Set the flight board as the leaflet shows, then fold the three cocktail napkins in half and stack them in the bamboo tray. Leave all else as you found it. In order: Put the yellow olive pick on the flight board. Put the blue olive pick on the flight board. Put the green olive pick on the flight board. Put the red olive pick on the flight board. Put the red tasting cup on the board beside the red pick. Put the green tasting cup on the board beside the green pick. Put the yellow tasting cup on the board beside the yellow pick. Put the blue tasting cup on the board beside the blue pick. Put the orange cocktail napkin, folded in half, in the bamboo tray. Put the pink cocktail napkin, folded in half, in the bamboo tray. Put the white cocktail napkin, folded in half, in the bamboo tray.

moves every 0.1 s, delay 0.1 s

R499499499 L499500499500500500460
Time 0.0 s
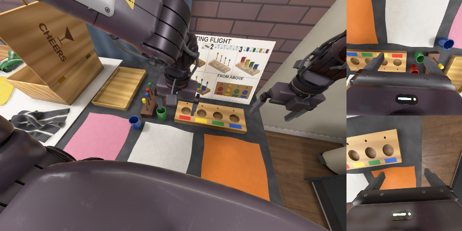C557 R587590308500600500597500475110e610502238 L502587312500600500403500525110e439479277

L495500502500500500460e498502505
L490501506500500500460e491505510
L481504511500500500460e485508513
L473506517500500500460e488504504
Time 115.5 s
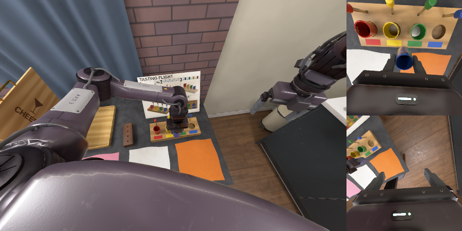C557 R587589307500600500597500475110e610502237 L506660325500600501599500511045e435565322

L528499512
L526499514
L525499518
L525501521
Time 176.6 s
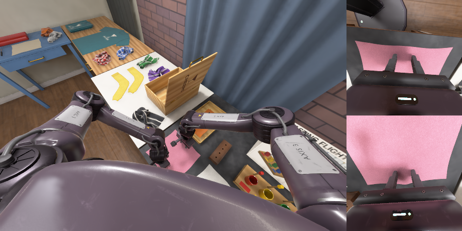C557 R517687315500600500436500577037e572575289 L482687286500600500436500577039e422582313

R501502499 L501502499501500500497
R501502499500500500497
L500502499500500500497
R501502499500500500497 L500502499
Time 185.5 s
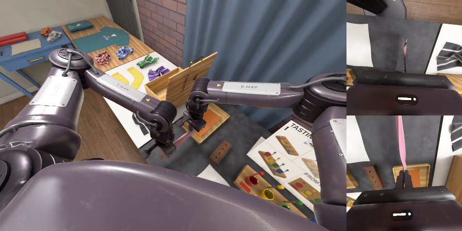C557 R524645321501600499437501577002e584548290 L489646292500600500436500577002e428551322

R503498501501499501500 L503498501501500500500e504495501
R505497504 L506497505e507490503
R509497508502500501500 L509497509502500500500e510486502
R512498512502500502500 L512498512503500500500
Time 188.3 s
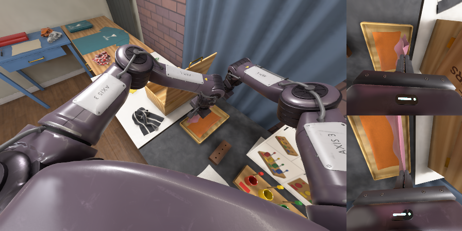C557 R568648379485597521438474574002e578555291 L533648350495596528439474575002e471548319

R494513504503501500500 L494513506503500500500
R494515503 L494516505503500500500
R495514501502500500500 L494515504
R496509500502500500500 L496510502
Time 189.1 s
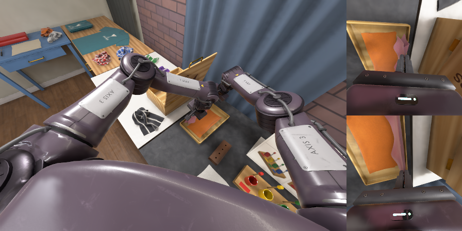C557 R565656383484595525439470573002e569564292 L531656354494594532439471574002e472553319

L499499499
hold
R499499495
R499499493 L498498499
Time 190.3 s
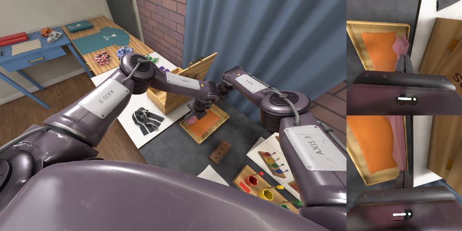C557 R566656382484595525439471573002e571563292 L531656354494594532439471574002e472553319

hold
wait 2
R499500495 L499501498500500501500
R500502493499500501500 L500504497
R502505492 L502506495500500501500
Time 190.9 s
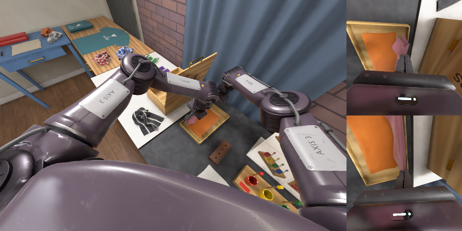C557 R565657382484596525439471573002e572563292 L531656354493594532439471574002e472553319

R503507491 L503507494
R505509489499500501500 L504509492
R506510488 L506511491499500500500
R505510488 L506512491
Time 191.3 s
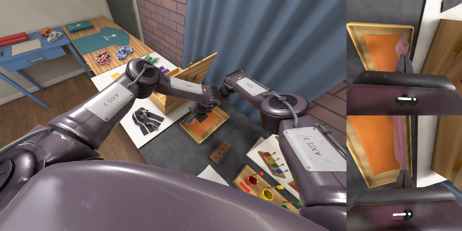C557 R568661379482596523439471574002e572565291 L533661351492594532439470574002e475556317

R506511488 L506511490
R506511488499500500500 L507511489
R506510487 L506511490
R506509487499500500500 L506511490499500499500e504517495
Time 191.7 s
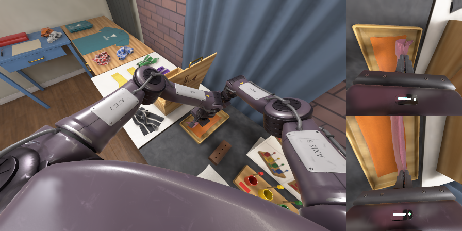C557 R570666376482596522439471574002e575567290 L536666347492595531439471574002e478561315

R507510487 L506510490
R506510488499499500500 L505511491
R506509488 L506510490
R506510488499500499500 L507510489499500499500
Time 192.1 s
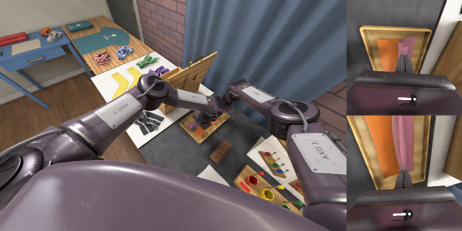C557 R574670372482596521439472574002e580568288 L539671343493595530439472574002e481565313

R507510488 L507510490
R506510488 L506511490
R506510488500500499500 L505511490e506515490
R506510488 L506511490e505516489
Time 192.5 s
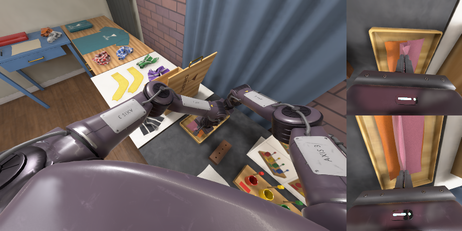C557 R577676367483596520439474574002e583570286 L543676339494595529439473574002e484569309

R505509489 L505510491500500499500
R505509490 L505509492
R504508492 L504508493
R502505494 L502506494
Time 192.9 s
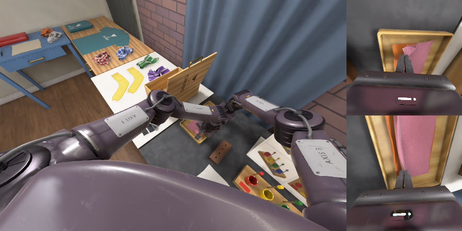C557 R580681364483597520438474574002e585573284 L546681336494596529439474574002e486575306

R500502495 L500503497e501508495
R499500496 L499501498
hold
hold
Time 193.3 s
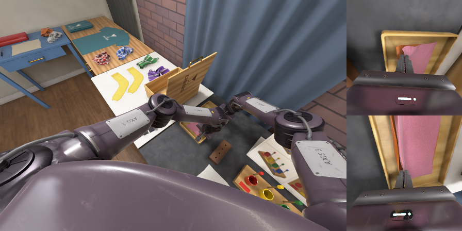C557 R581682363483597520438474574002e585574284 L546682335494596529439474574002e487578304

hold
hold
R499498499
R498498500
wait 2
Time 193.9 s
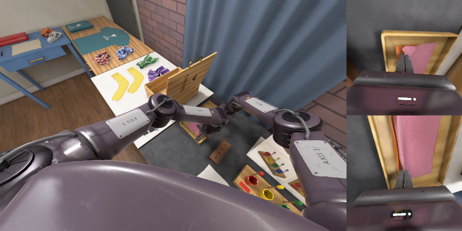C557 R581682363483597520438474574002e585574284 L546682335494596529439474574002e487578304

hold
R499498497500500500520 L499499499500500500520
hold
hold
hold
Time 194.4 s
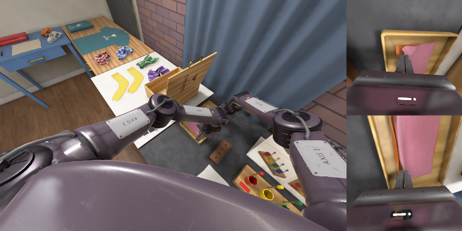C557 R581682363483597520438474574002e585574284 L546682335494596529439474574002e487578304

hold
hold
hold
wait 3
R500498496 L499498497
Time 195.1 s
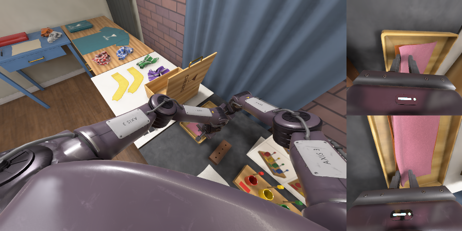C557 R581682363483597520438474574022e585574284 L546682335494596529439474574022e487578304

R502497494 L501496495500500499500
R505493492500501499500 L503493493501501498500
R505488490 L504489492503501496500
R504483491499500500500 L504484493503501495500
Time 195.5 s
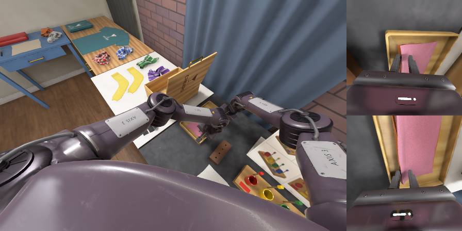C557 R582680361484597520439474575022e588572283 L548680333497595530439474575022e486577305

R502479493498500499500 L502479495501501496500
R499476497498500498500 L499477498500501496500
R498477499498500498500 L497478501499501496500
R496478501497500498500 L496479502498500497500
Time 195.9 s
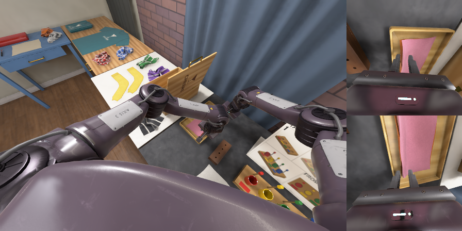C557 R583672360486597518438477575022e594566281 L549672331504595532438477575022e480573311

R496479503497500498500 L496480503498500497500
R495483503498500498500e487490511 L496483504498500498500
R495488502498500498500e487494508 L495487504498500499500
R496492501e489498507 L496492502499500499500
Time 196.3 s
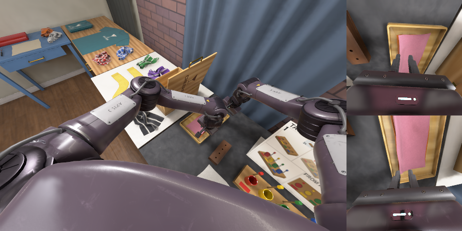C557 R582664361489598514438482576022e593561283 L548664333507596529437482576022e475569315

R498496499
hold
hold
hold
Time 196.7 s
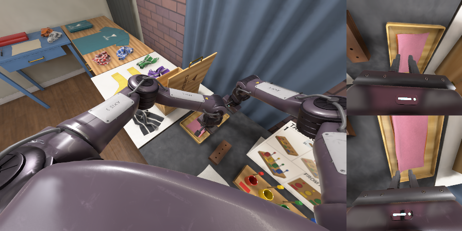C557 R582663362489598513438483576022e591559284 L547663334508596528437483576022e473568316

L498499499
R498499499
hold
R498500499
hold
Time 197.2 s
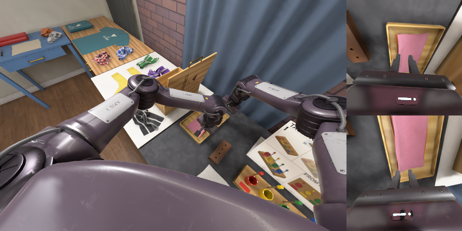C557 R582663362489598513438483576022e591559285 L547663334507596528437483576022e473568316

L499499499
hold
R499498497500500500523 L498499499500500500523
R497498494499502500500 L495499498499502500500
R495497490499504499500 L491498496499504500500
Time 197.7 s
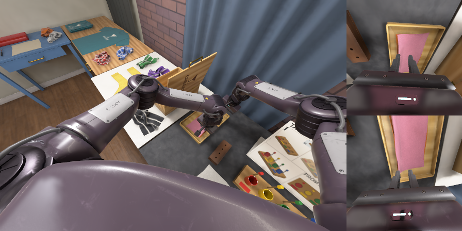C557 R582663362489598513438483576022e591559285 L547663334507596528437482576022e473568316

R493497484499507498500 L485498494498507500500
R490497478498510498500 L480497492496510500500
R487497471497513499500 L476497490495513501500e477491509
R484497467497516499500 L473498489495515502500
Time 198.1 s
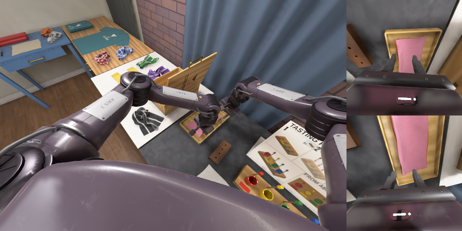C557 R579662356492599512446486583045e596558282 L541662331510597524446485583045e466566319

R484497464497517498500 L472498488495516503500
R484498464497517498500 L472498488495517503500
R483499464497517499500 L474499489495517503500
R482500464497517500500 L476499490496516503500
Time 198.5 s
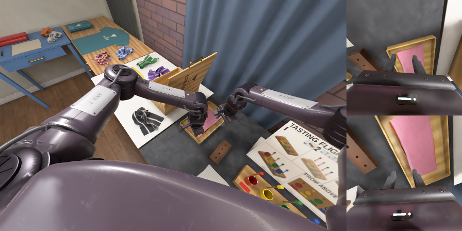C557 R573661341497600509468490594045e604558275 L530662327511598514468490594045e455563322

R481500464497516500500 L477500490497516503500
R481500463497516500500e505504494 L477500489497517503500
R481500463497517500500e504504495 L479500490498517503500
R480501462497517500500e503505496 L480501490498516503500
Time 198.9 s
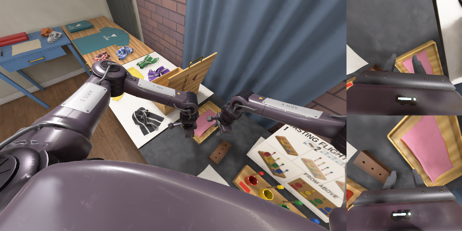C557 R565662325499600506493494600045e608560271 L520662323509599506494495600045e447560323

R480503462498517500500 L481503489498516504500e496494501
R480503463498517500500 L483503490498517504500e498493501
R479503463498517500500 L485503489499517503500e499497500
R479504464498517500500 L485504489499516503500e499498500
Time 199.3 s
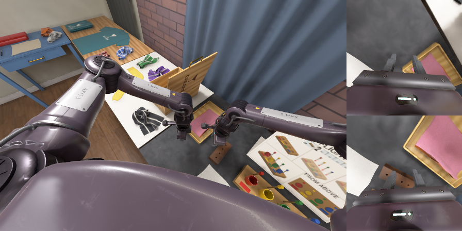C557 R556662309500600503519497598045e610562268 L512662318504600501520498598045e444557324

R480504468499515501500 L487504489499515502500e501498500
R482504472499513501500 L490503491500513502500
R487502479499510500500 L493502493500509501500
R491501486499506500500 L495502495500506501500
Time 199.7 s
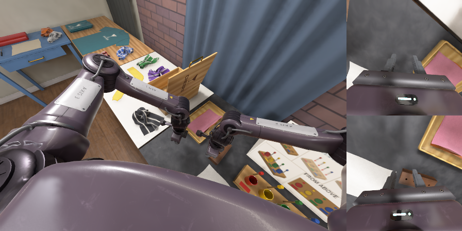C557 R548664295500600501542499591045e610567268 L506664314501600500542500591045e444556324

R495501493
R498500497500501500500 L499500499500501500500
hold
hold
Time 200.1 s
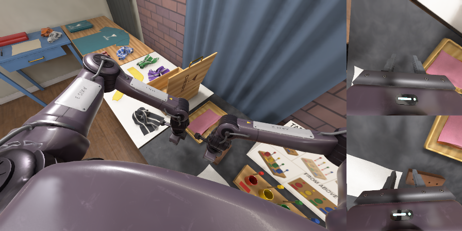C557 R545665292500600500547500588045e609568268 L505665313500600500547500588045e444556324

hold
hold
R500500500
R501500500
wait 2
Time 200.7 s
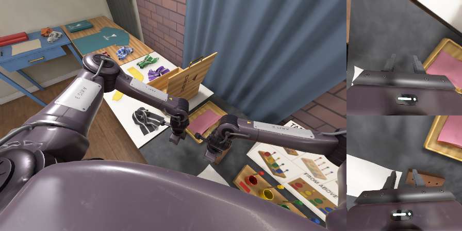C557 R546665292500600500547500588045e609568268 L505665313500600500547500588045e444556324

hold
B498500497
B492498487
B482496472
B472495457
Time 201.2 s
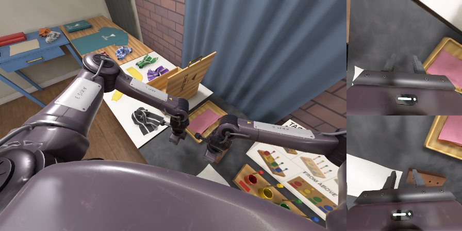C557 R546665291500600500547500588045e610568266 L505665313500600499547501588045e444556323

B464495445
B459494437
B456493432
R499500501 B456493431
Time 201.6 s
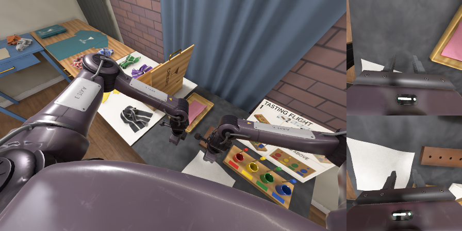C557 R545665291500600500547500588045e609568267 L505665312500600500547500588045e443556324

B458494434
B462495441
B469495451
B477496463
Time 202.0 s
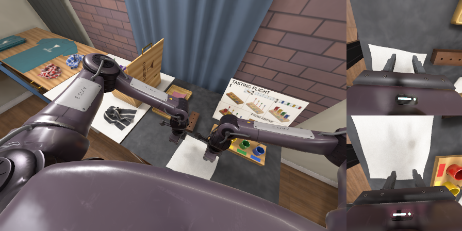C557 R545665292500600500547500588045e609568268 L505665314500600500547500588045e443556325

B486498478
hold
hold
hold
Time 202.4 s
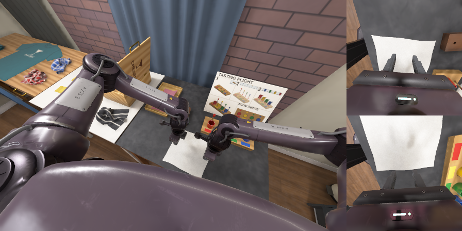C556 R546665293500600500547500588045e609568270 L505665315500600500547500588045e443556326

hold
hold
hold
hold
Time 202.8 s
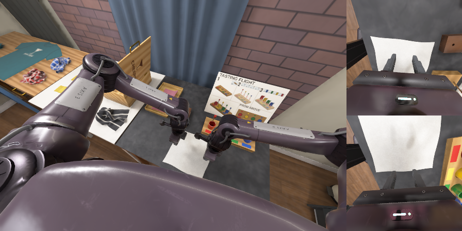C557 R546665292500600500547500588045e609568267 L505665313500600500547500588045e444556323

hold
hold
hold
R499503499 L500502499
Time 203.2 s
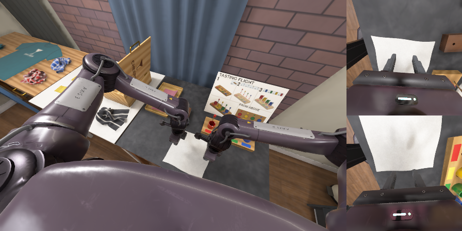C557 R546665292500600500547500588045e609568268 L505665313500600500547500588045e444556324

R499506499 L500506498
R499511499 L499512498
R499516499 L499516499
R499520499 L499519499
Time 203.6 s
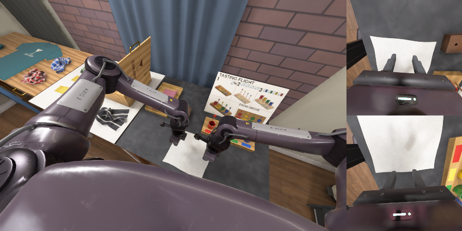C557 R546668292500600500547500588045e609570268 L505668313500600500547500588045e444558324

R500521499 L499521499500499500500
R499521499 L499521499
R499520499 L499520499
R499519499 L499520499
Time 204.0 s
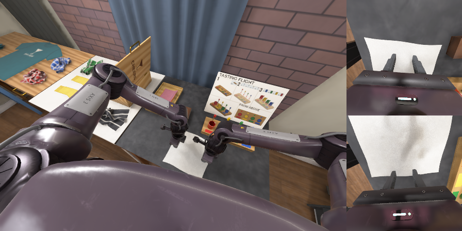C557 R545677292500600500547500588045e607574268 L505677313500600499546501589045e446564323

R500517500 L499518499
R500513499 L499513499
R499508499 L500508499e505503499
R499504499
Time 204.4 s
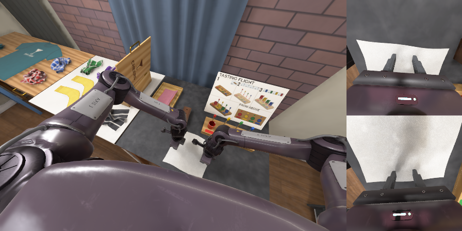C557 R546685292500600500547500588045e605578267 L505685313500600499546501589045e448569322

hold
hold
hold
L499500499
R499500499 L499501499
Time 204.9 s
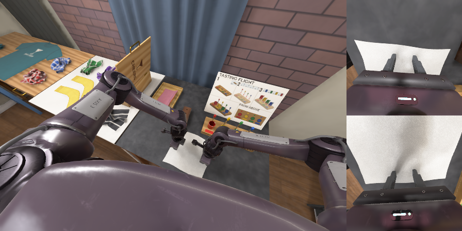C557 R545686292500600500547500588045e605579267 L505686313500600500546500589045e449569322

L499502499
R500501499500499500500 L500502499
L500502499
R499501499 L499502499
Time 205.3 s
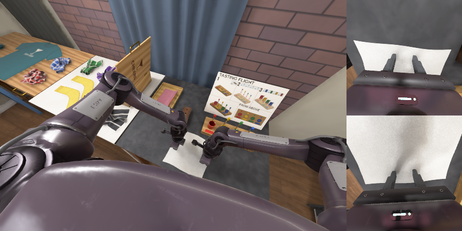C557 R545687292500600500546500589045e605579267 L505687313500600500546500589045e449569322

R499501500 L499503499
hold
R500501500
R500502499 L499502499
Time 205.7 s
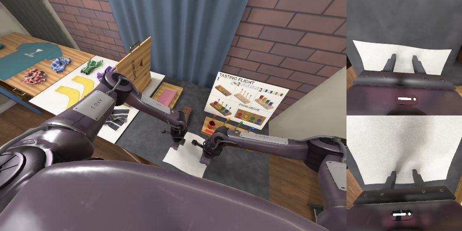C557 R546687292500600500546500589045e605579268 L505687313500600500546500589045e449570322

R500502499
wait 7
R500501499
hold
hold
R500501499500500500497 L499502499500500500497
R500502499
hold
hold
R500502499500500500497 L499502499500500500497
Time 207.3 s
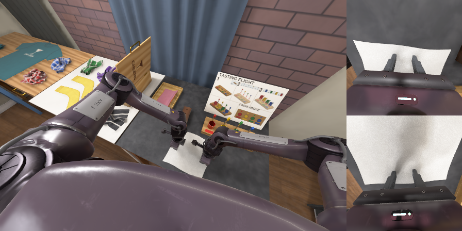C557 R546687292500600500546500589043e605579268 L505687313500600500546500589043e449569322

R500501499500500500497
L499502499500500500497
R500502499500500500497
L499502499500500500497
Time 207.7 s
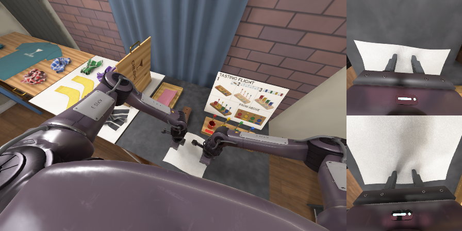C557 R545687292500600500546500589039e605579268 L505687313500600500546500589039e449569322

R500502499500500500497
L499502500500500500497
R500502499500500500497
L499503499500500500497
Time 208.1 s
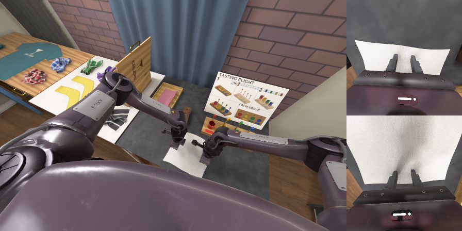C557 R546687292500600500546500589035e605579268 L505687313500600500546500589035e449569322

R500501499500501500497 L499502499
L499502499500500500497
R500502499500500500497
L499502499500500500497
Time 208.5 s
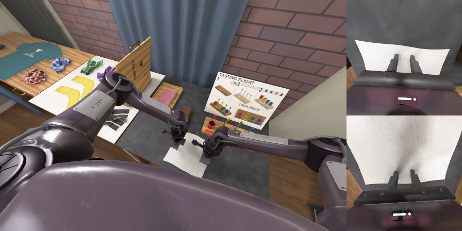C557 R546687292500600500547500588031e605579267 L505687313500600500546500589032e449569322

R500502499500500500497
L499502499500500500497
R500502499500500500497
L499503499500500500497
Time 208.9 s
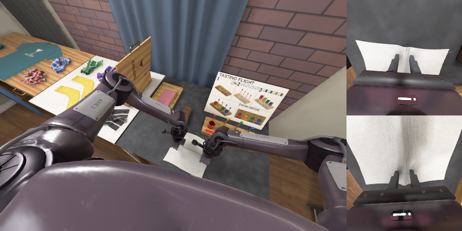C557 R546687292500600500547500589027e605579268 L505687313500600500546500589028e450570322

R500503499500500500497
L499502499500500499497
R500502499500500500497
L499502500500500500497
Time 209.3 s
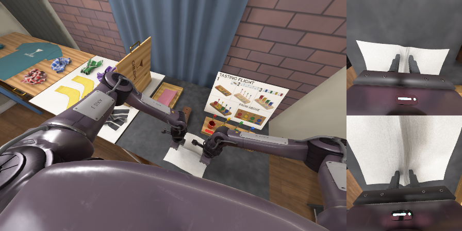C557 R546687293500600500546500589024e605579268 L505687313500600500547500589024e449570322

R500502499500500500497
L499502500500500500497
R500502498500500500497
L499503500500500500497
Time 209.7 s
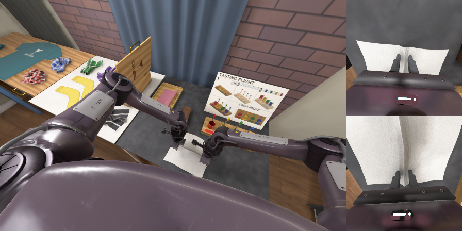C557 R546687293500600500546500589020e605579268 L505687313500600500547500588020e449570322

R500502499500500500497
R500503499 L498502499500500500497
R500502499500500500497
L499503499500500500497
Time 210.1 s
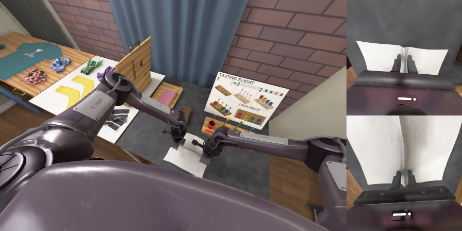C557 R545687293500600500546500589016e605579268 L505687314500600500547500588016e449570322

R500502499500500499497
L498502499500500500497
R500503499500500500497
L499503500500500500497
